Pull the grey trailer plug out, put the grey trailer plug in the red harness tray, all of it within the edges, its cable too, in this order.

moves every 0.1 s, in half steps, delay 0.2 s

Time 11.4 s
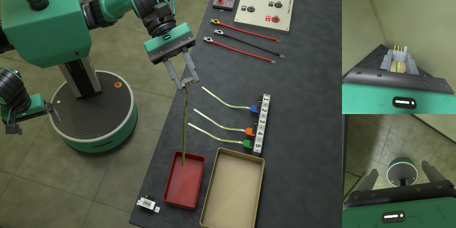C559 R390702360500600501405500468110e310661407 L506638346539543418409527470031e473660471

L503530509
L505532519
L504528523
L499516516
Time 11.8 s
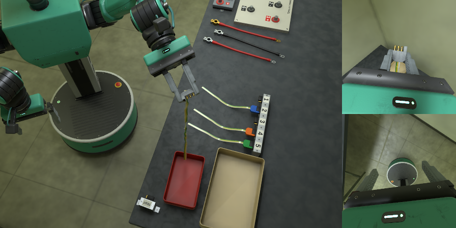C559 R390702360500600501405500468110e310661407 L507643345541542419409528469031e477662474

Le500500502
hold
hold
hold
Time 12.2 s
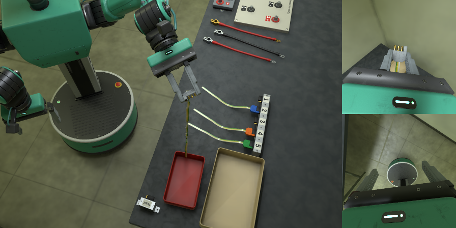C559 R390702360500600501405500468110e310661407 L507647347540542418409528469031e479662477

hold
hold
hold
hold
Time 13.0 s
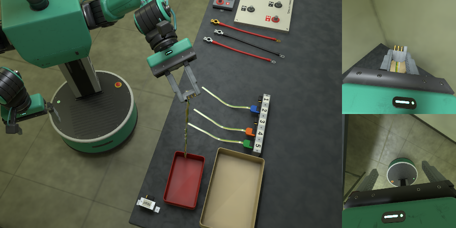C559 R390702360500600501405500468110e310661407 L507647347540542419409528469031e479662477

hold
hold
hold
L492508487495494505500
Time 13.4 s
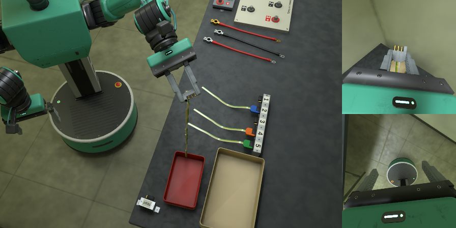C559 R390702360500600501405500468110e310661407 L507647347540542419409528469031e479662477

L487520471492488511500
L482530461489484514500
L482530461487482514500
L482528462486482514500
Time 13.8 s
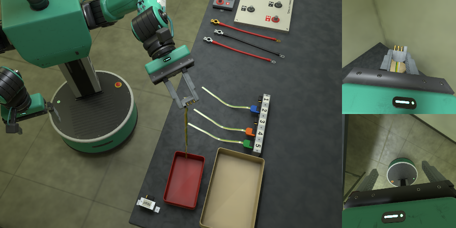C559 R390702360500600501405500468110e310661407 L505651342544541420410520461031e476663473

L484530465485480516500e481520456
L485530469485480516500e481522456
L487532471487482514500e480518462
L488530478488484512500e481514468
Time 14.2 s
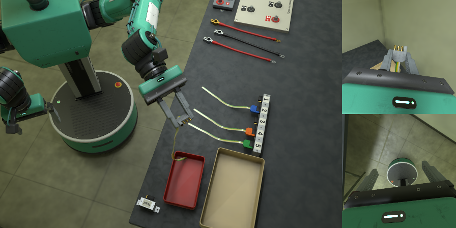C559 R390702360500600501405500468110e310661407 L503657334550538422414507449031e473664467

L492530485488484512500
L498532489488486508500
L503536492491488507500e506528479
L511544496495490503500
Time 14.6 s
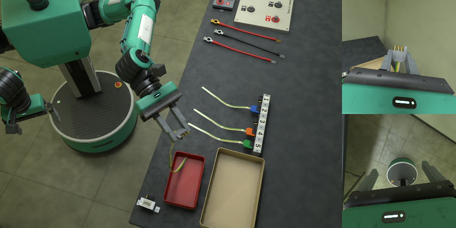C559 R390702360500600501405500468110e310661407 L502664329556536425422494438031e470667462

L521554497500492500500
L527566494505494495500
L534576493508496491500e520546479
L540588493514498488500
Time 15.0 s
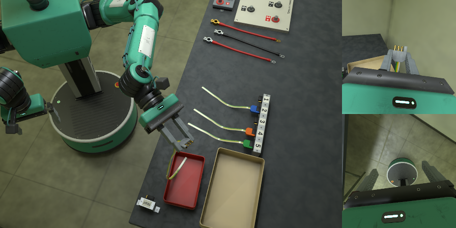C559 R390702360500600501405500468110e310661407 L505675328561535429426491433031e473671460

L541596495519500485500
L535598498521502483500
L528598505525502484500e515552482
L516594513529502485500
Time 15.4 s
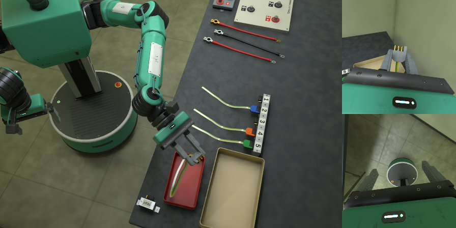C559 R390702360500600501405500468110e310661407 L514695326565537433427506432031e477680456

L505592521531502485500
L487582530533502487500
L473574538534502492500e512524500
L462566544534502493500
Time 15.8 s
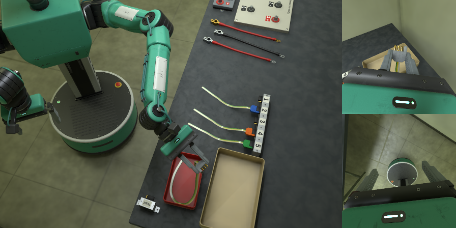C559 R390702360500600501405500468110e310661407 L516718329568544442428531438031e481689455

L457560548533502495500
L454548545531504495500
L454542543529506497500
L459536536527506498500
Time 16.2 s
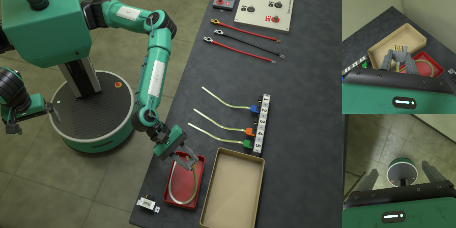C559 R390702360500600501405500468110e310661407 L509730338569553451428546448031e484690457

L467530527525506498500
L477526514521508495500e488500488
L489522504519510495500
L499518494515510496500
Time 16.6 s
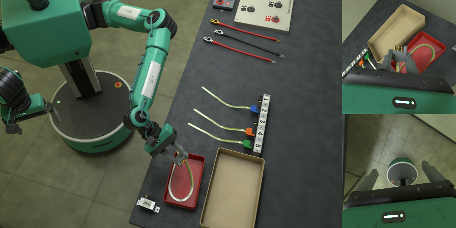C559 R390702360500600501405500468110e310661407 L502738344568560458427556462031e484690458

L506516487511508496500
L509514481507506497500
L510514475504506499500
L511516471502502502500
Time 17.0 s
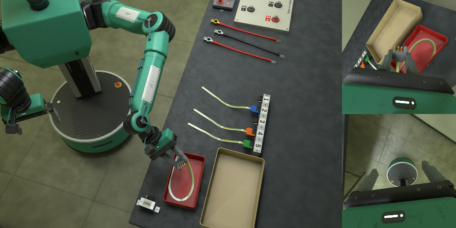C559 R390702360500600501405500468110e310661407 L502742342567562460426562473031e483691455

L509518469499500506500
L505520472498496510500
L502524476496492513500
L499530480493490519500
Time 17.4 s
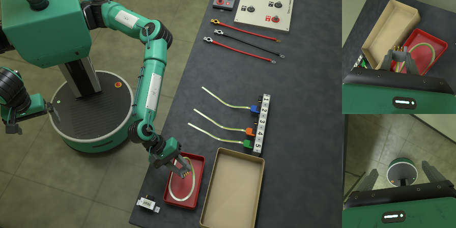C559 R390702360500600501405500468110e310661407 L505747335564566461424559474031e479697449

L497534483490490525500
L495538491489488529500e494532485
L492542497490486533500e496530489
L490542500492486535500
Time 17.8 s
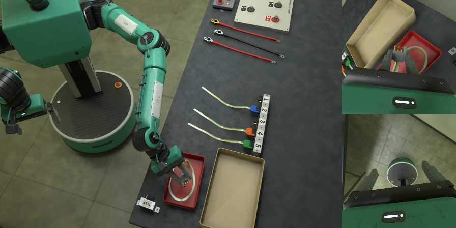C559 R390702360500600501405500468110e310661407 L505754331557573461418546466031e477703446

L491544505494486535500
L493544507496484534500
L492542509497484530500
L492536511500486526500
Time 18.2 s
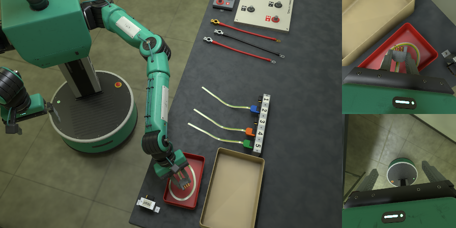C559 R390702360500600501405500468110e310661407 L503764331541583463414522455031e478709445

L492530511502490523500
L495516507502494512500
hold
L495496503500500500500
